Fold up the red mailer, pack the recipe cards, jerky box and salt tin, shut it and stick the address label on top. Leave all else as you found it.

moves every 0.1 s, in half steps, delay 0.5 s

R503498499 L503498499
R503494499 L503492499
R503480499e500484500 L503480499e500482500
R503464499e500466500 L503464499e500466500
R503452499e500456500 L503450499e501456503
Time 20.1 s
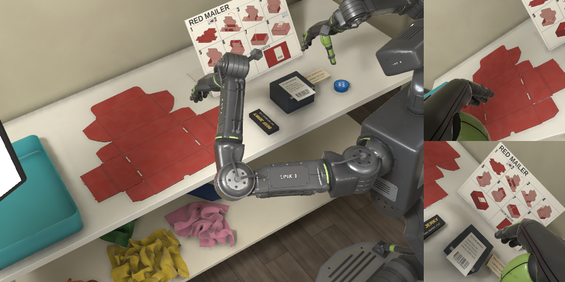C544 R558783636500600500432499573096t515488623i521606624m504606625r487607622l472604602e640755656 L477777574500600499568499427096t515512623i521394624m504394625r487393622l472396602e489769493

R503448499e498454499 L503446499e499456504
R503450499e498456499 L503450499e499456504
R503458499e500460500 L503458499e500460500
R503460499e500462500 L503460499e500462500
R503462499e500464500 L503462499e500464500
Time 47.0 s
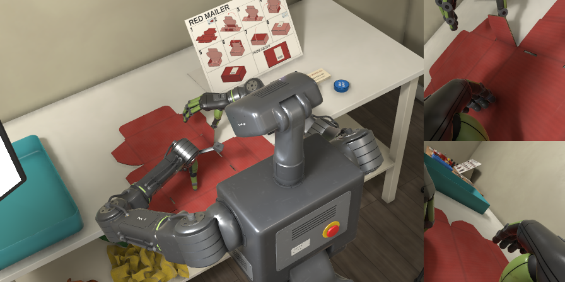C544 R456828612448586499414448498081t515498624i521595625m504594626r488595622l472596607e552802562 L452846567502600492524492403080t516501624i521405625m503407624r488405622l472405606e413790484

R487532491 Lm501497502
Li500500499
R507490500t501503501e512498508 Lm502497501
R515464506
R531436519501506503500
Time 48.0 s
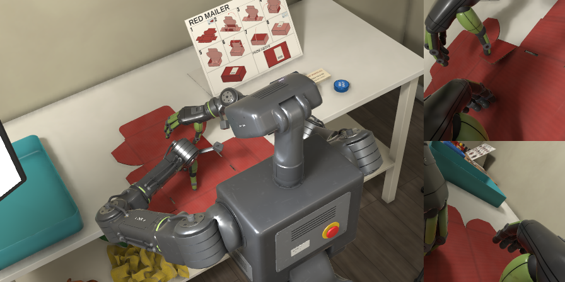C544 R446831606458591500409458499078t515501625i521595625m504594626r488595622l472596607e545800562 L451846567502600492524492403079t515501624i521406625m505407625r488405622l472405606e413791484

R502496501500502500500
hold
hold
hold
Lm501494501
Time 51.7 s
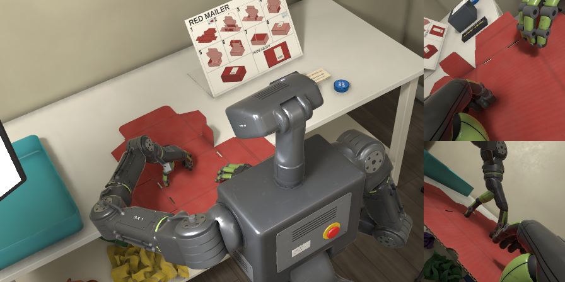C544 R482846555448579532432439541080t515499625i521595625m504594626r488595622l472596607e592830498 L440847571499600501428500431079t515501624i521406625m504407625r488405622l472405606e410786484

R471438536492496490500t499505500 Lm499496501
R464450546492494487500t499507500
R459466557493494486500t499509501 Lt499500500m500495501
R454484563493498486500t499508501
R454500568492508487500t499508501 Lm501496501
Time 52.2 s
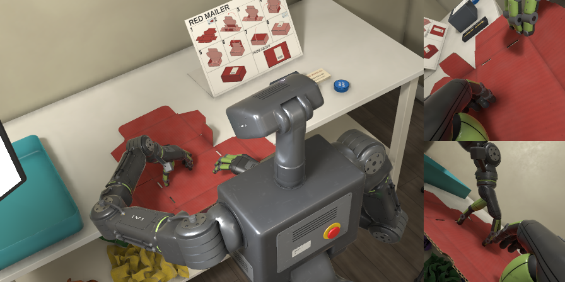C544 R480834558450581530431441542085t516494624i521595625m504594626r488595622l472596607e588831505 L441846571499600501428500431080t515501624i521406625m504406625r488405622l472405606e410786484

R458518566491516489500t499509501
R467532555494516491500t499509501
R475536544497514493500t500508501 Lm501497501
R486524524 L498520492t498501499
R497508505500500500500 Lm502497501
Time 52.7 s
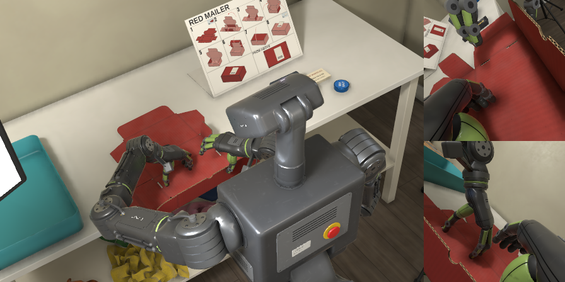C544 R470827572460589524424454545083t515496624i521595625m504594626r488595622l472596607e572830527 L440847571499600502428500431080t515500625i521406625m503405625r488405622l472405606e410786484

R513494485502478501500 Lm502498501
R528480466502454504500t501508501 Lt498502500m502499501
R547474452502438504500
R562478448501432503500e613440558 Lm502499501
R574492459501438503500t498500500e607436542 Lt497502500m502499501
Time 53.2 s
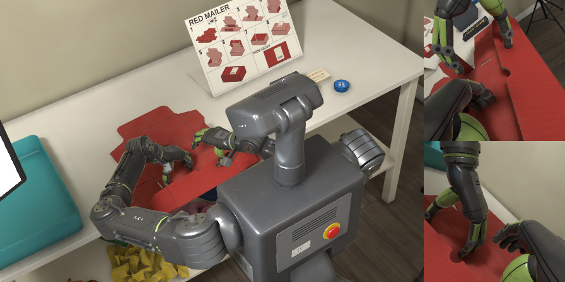C544 R465832580468592523426460554081t514498624i521595625m504594626r488595622l472596607e562829529 L440847571499600502428500430080t515500624i521406625m503404625r488405622l472405606e410786484

R578502471499448502500t498498500 Lm502499501
R568506481499462502500t499496500 Lm502499501
R551506489499476502500t500495500 Lm501499501
R528504495497486501500 Lt497501500
R509500497t500497500 Lm501499502
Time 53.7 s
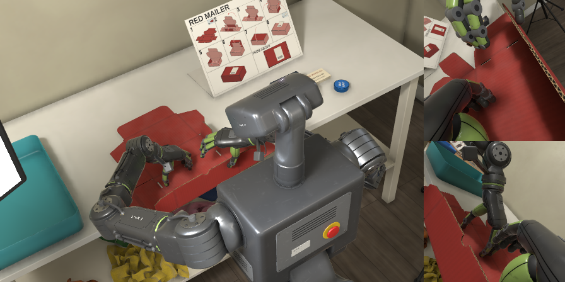C544 R478828569459591506410458509073t516506625i521595625m504594626r488595622l472596607e587817543 L440847571499600502428500430080t516501624i521406625m504405625r488405622l472405606e410786484

Lt497501500
Lm502500502
R497498498500504500500 Lt498500500
R482498495502524504500
R463496487503544509500e484546453 Lm501500501
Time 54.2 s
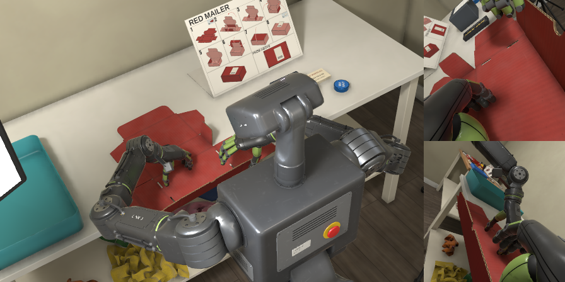C544 R489829566458591496410458491079t515500625i521595625m504594626r488595622l472596607e599810544 L440847572499600502428500430080t515501625i521406625m504405625r488405622l472405606e410786484

R454492483503554514500e455582414 Lt498499500
R454492483504558515500e426598384
R453490497503552509500e408582396 Lt499498500
R453484516501540503500
R454488536498526496500 Lt500499499
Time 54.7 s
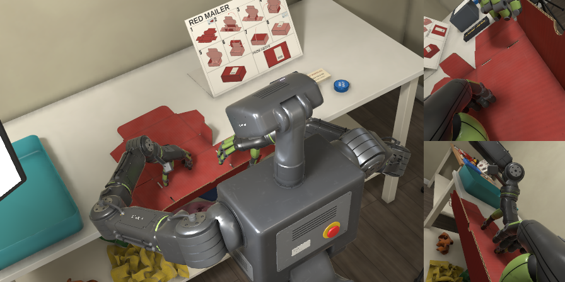C544 R485829565455589504411455505080t515499625i521595625m504594626r488595622l472596607e597814540 L440847572499600502428501430081t514502625i521406625m504405626r488405622l472405606e410786483

R455496552495514489500
R461508558493512488500t500502500 Lt500499500m502502501
R463522557494516491500
R469532549496516492500t500504500e463492526 Lt500498500
R477536537497512493500t500505500e480490525 Lt501498500
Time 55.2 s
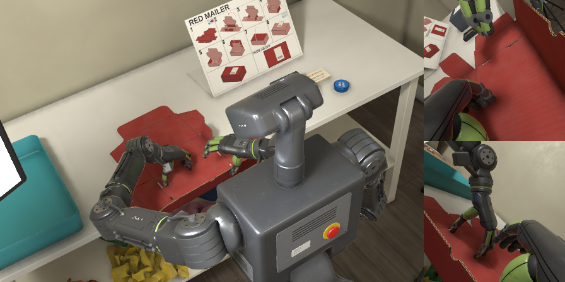C544 R473827568455586523423450539082t515498625i521595625m504594626r488595622l472596607e575831520 L440847571499600502428501430081t514501624i521406625m504404625r488405622l472405606e410786484

R486526524499508497500e490496510
R495518511t499509501 Lt501498501m501503501
R506506495503488502500t499511501 Lt501498501
R520488475504466505500t499512501 Lt502498501m502504500
R538476458503446507500t499511501
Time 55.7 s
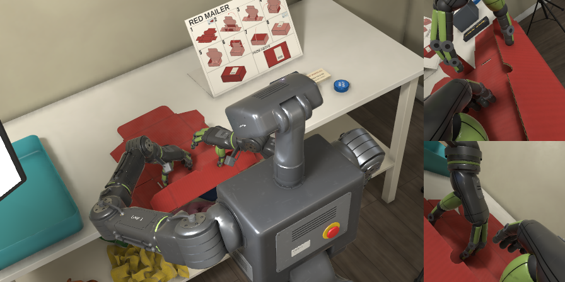C544 R464832581466591523424459551085t516494623i521595625m504594626r488595622l472596607e561829529 L440847571499600502428501430081t514501624i521406625m504404625r488405622l472405606e410786484

R558470447501432506500t498508500 Lm501504501
R573480450502432504500t497504500e614438553 Lm501504501
R582494461501440503500t497500500e601442533
R576504474498454503500t498498500 Lt502496501
R562506487498468503500t499496500
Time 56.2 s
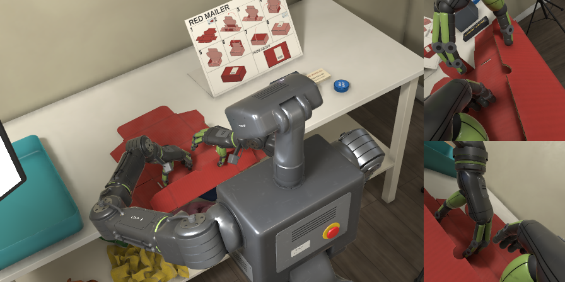C544 R468830577463591516415460535077t517502624i521595625m504594626r488595622l472596607e571825536 L440847572499600501428500431081t514502624i521406625m505405625r488405622l472405606e410786484

R539502493499480502500t501495500 Lm500504502
R516500494t501495500
Lt502495501
Lt502495500
hold
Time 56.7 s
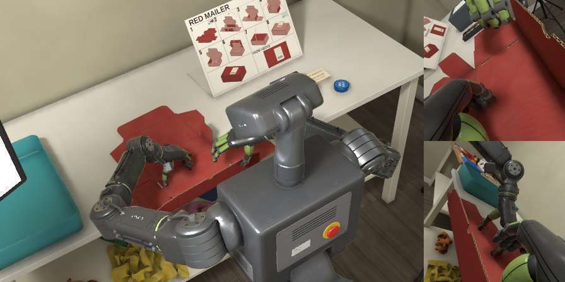C544 R487829568458591497410458492075t514504624i521595625m504594626r488595622l472596607e595812544 L440847572499600502428500431081t515502624i521406625m505405625r488405622l472405606e410786484

hold
R519506518500494500500 Lm500505501
R535512538500488500500
R517504553500482500500
R483492554498476499500 Lt502495501m501505501
R449486543492474497500
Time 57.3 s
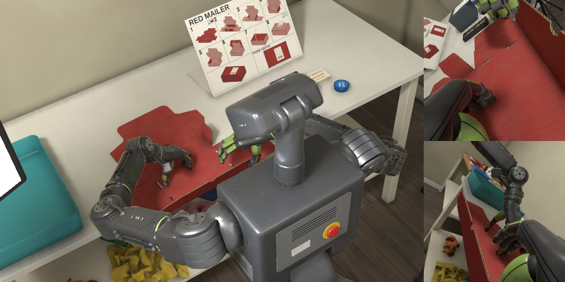C544 R489829568458591495410458489080t515499624i521595625m504594626r488595622l472596607e596811544 L440847572499600502428501431080t515501624i521406625m504405625r488405622l472405606e410786484

R428490524486472495500
R420502501483470493500t498502500
R420516479479470488500
R431524460480470484500t499503501
R443526445482472483500t499503501
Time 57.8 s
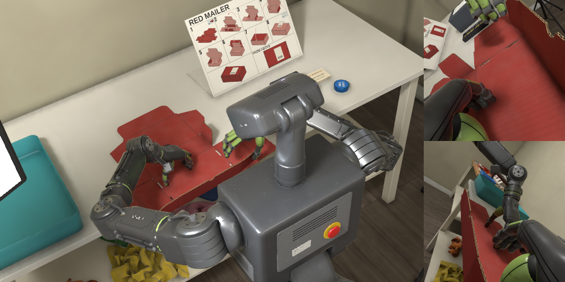C544 R490830579460591487413458476080t517499624i521595625m504594626r488595622l472596607e586809552 L440847572499600502428501431080t515501624i521406625m504406625r488405622l472405606e410786484

R466524440485478487500t500504501
R484518445488484489500
R496510466493492495500t501503500
R500500490
R501488523504508505500
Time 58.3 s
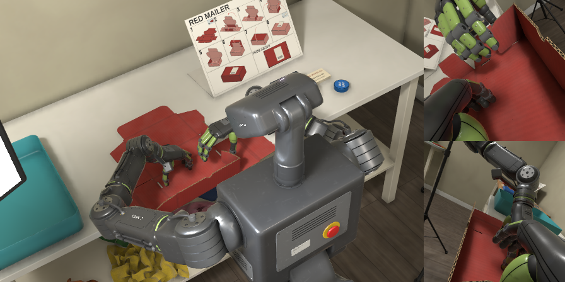C544 R471833574477589462418461459082t514498624i521595625m504594626r488595622l472596607e557806559 L440847572499600502428500431080t515501624i521406625m504406625r488405622l472405606e410786484

R506476545510518510500t501500500 Lt501496501
R524464557518534517500 Lm500505501
R541456557525548524500t501499500
R557452548526558522500t501498500
R560450533520558516500t500498500e622510467
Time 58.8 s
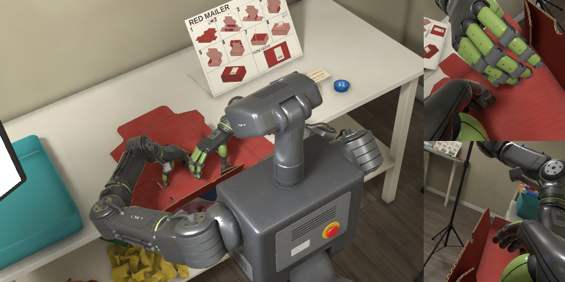C544 R468836565486587454420462454078t514501625i521595625m504594626r488595622l472596607e553807558 L440847572499600502428500431080t515500624i521406625m504405625r488405622l472405606e410786484

R549458521515546513500e595500470 Lt501496500
R534468511510534510500
R517484504504518505500
hold
R498500499500500500500
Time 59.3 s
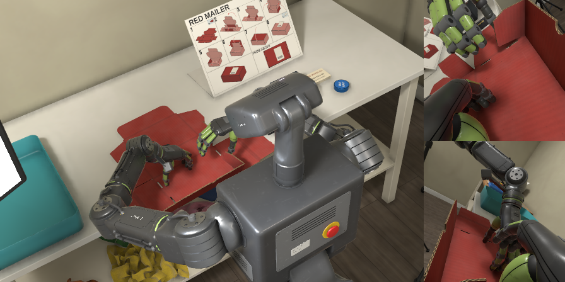C544 R476826580458589482413455480079t515500625i521595625m504594626r488595622l472596607e580810554 L440847572499600502428500431079t515500625i521406625m504406625r488405622l472405606e410786484

Lm501505501
R504500498500504500500
R527506499500522500500
R557514502500542500500 Lt501496501
R584522501500558500500
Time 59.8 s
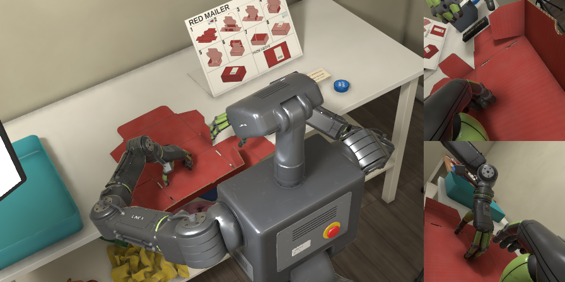C544 R482820584450587497413450495080t515499625i521595625m504594626r488595622l472596607e589810551 L440847572499600502428501431080t515501624i521406625m504405625r488405622l472405606e410786484

R595526499500566500500e579516401
R589534500502560504500e548538383
R579548505504550505500
R558562511505532506500
R537570513509514508500
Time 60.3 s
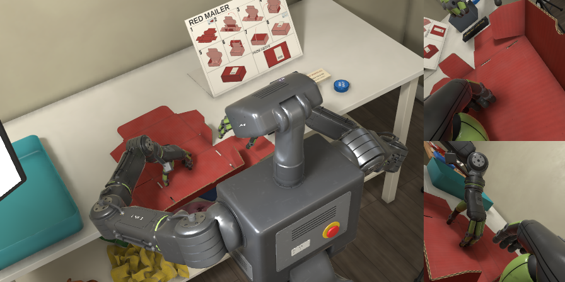C544 R494823585452587511416450520080t515499625i521595625m504594626r488595622l472596607e603809542 L440847572499600502428500431080t515501625i521406625m504406625r488405622l472405606e410786484

R522570517508504510500 Lt501497500
R513566521506502509500
R498546528505502506500
R482522536
R474506542 Lm502504501
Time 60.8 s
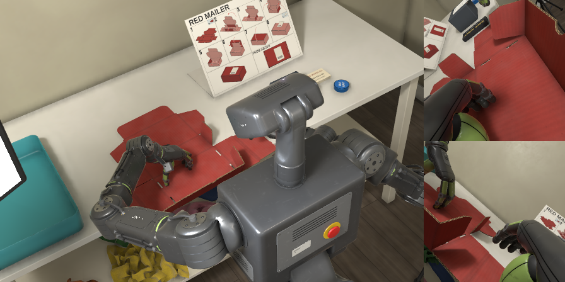C544 R512837588453582532432443547080t515499625i521595625m504594626r488595622l472596607e612816517 L440847571499600502428500431079t515500625i521406625m504405625r488405622l472405606e410786484

R471496543
R475468529500496500500
R481436514500490500500
R480414501501482498500t500501500 L498520489m501504502
R472410491499474497500t500502500
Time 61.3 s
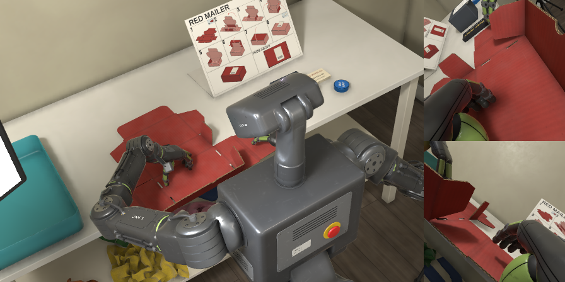C544 R511847597450579536436438545080t515499625i521595625m504594626r488595622l472596607e610814525 L440847572499600502428500431080t515501624i521406625m504406625r488405622l472405606e410786484

R465418484498466496500t499503500e520394591
R465430481497464493500e503416574
R456434475497462493500t499504500e482464548 Lm500502501
R441434462497458493500
R431440453498458492500t498504501 Lt500498501m500501501
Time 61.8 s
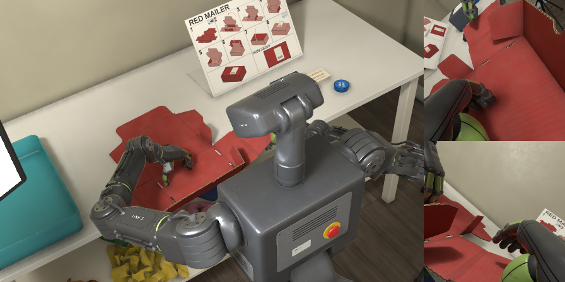C544 R504832600446579529430439537082t516497624i521595625m504594626r488595622l472596607e612803540 L440847572499600502428501431078t515500624i521406625m505407625r488405622l472405606e410786484

R426452449498462492500
R422464447498466492500
R422476444498470492500 Lt500499500m501500501
R430488447500476493500
R443496456501482496500t501502500
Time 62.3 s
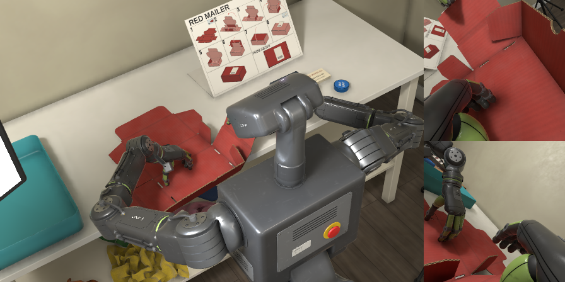C544 R491815591446584508417445511080t515499624i521595625m504594626r488595622l472596607e605793554 L440847572499600502428501431078t515500624i521406625m504407626r488405622l472405606e410786484

R476496479501490496500 Lm501499501
R518492510501496496500t502502500 Lt499500500
R556492536500498493500
R578494553501498491500t502501500 Lt499501499
R584498557501498491500t502500500 Lm500499500
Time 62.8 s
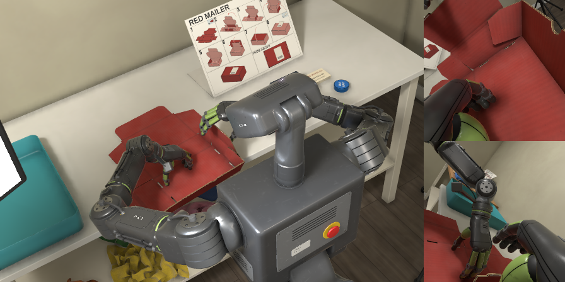C544 R473810577452587494413451489079t513500625i521595625m504594626r488595622l472596607e586797562 L440847572499600502428500431078t515500625i521406625m504407625r488405622l472405606e410786484

R583504556501500491500e541472494
R569500547500500490500t500499500 Lm500498501
R551490535501500488500
R530488520501500491500t499499500 Lt499501500
R512492508
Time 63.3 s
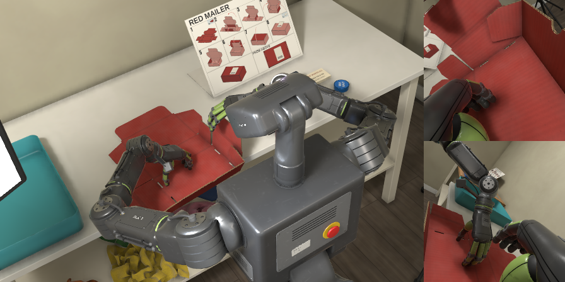C544 R487809587458590494411457486078t515501624i521595625m504594626r488595622l472596607e593792562 L440847572499600502428500431078t515500624i521406625m504407625r488405622l472405606e410786484

Rt500499500
R498498499 Lt499502501m501497502
hold
hold
hold
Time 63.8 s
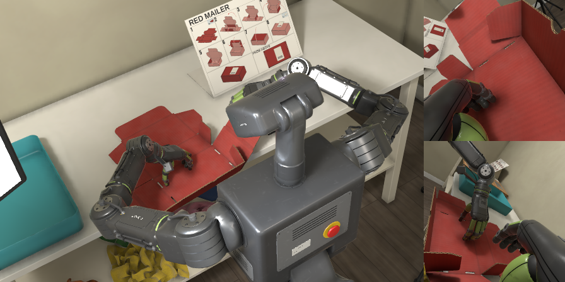C544 R500808595464593495408464486079t515500624i521595625m504594626r488595622l472596607e598787562 L440847571499600502428500431078t515500624i521406625m504406625r488405622l472405606e410786484

R495500497 Lt499503499
Lm501496501
hold
Lm500496501
Lt500502500
R497498498499502497500 L500516490m500495501
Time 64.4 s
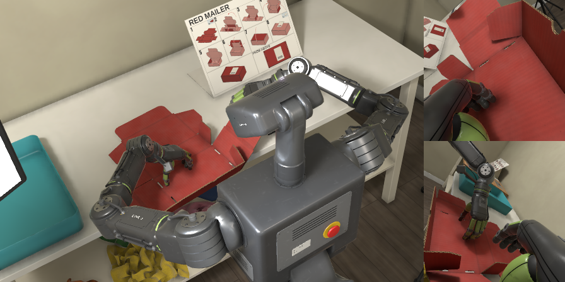C544 R500808596464593495408464486080t515499624i521595625m504594626r488595622l472596607e598787562 L440847572499600501428500431078t515499625i521406625m504407626r488405622l472405606e410786484

R485494490499516487500 L498494489
R469490479499534477500 L492466490497498501500
R452494467500546471500 L473442494510490492500t500499500m501499500
R437502457499552470500e441506525 L450432495526482484500m500503499e461490444
R425514454498550474500e414530524 L425436493537474474500
R417526455498544482500 L405438494544468467500m500503499
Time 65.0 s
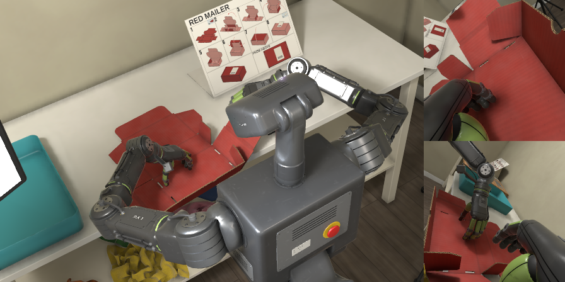C544 R499809595466594495407466488080t515499624i521595625m504594626r488595622l472596607e597786563 L440847571499600501428500431081t515502624i521406625m504405625r488405622l472405606e409786483

R416538457495538487500 L395444494549466463500m500501500
R419546459495534489500 L394452496550466466500
R428558463497530491500 L396486500540470474500
R440568467498524492500 L405522505524480482500
R461580476499514494500 L434544508511490491500
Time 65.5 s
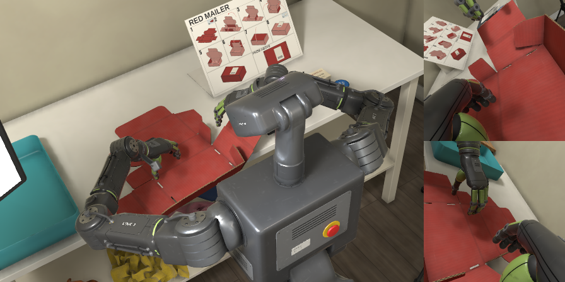C544 R484811586490599503405490529080t515499624i521595625m504594626r488595622l472596607e581788568 L428832571511597522441524423081t515501625i521406625m504405625r488405622l472405606e401786466

R478586483 L462548506
R491572489 L486544503
R496552492 L497538501
R499536494 L501526498
R499526497
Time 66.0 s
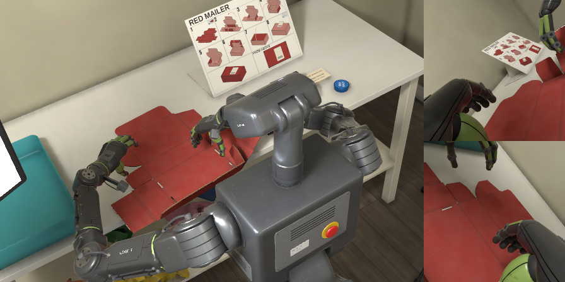C544 R465826576500600500416500554080t515499624i521595625m504594626r488595622l472596607e560798565 L401827572522579557470561427080t515501625i521406625m504405625r488405622l472405606e405799458

R501524498
R503522499e502504497
R503516499e503500499
hold
hold
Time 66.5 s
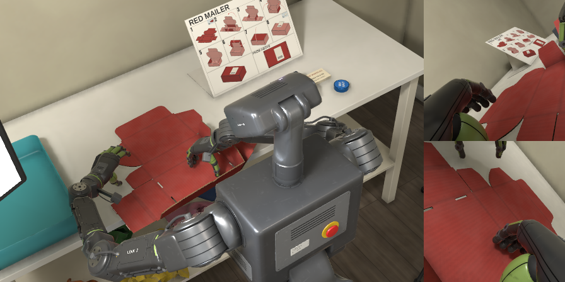C544 R462843574501600500416500555080t515499624i521595625m504594626r488595622l472596607e559804561 L398837573522578558471562427080t515501625i521406625m504405625r488405622l472405606e409802462

hold
Rm500502501 L502498501
R507510497500500500500t500501500
R507508497508500506500
R508508496516500508500
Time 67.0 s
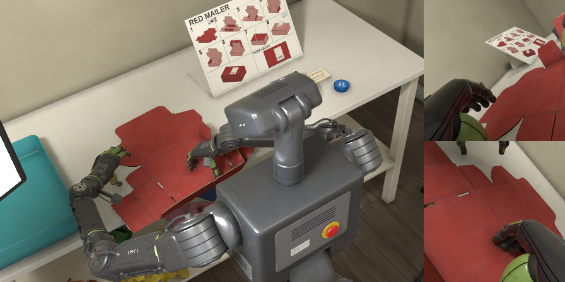C544 R462845574499600501416499555080t515499624i521595625m504593625r488595622l472596607e559804561 L398837572522579558471562427080t515501625i521406625m504405625r488405622l472405606e409802462

R509508494525500512500m500503500
R510506492528500516500
R510506492524500514500t499502500m500503500
R508506496519500511500t499502500 L505498503
R506506499513500509500 L513500509e500498507
R504506501508500506500t499502501 L521504515e503500509
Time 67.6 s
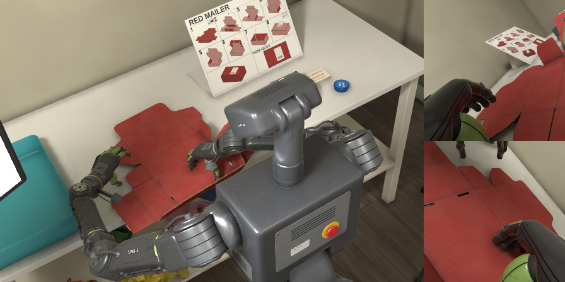C544 R462845574493599513417487554081t515498624i521595625m504593625r488595622l472596607e563807559 L398837573522579558471562427080t515501625i521406625m504405625r488405622l472405606e409802462

L524504519e508504513
R503506502 L524504519e510504514
L522504517e508504513
R503506502498500499500 L520502514e508504510
R502508504492500494500 L516498508e504502505
